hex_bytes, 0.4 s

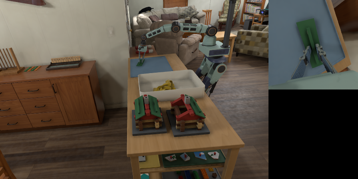R 15 722 1999, -20 98 5, -95 -20 22, 23. Base. Camera 764, -4 49 87, 100 9 0

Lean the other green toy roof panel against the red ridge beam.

8007FE801800800800FFB800800800
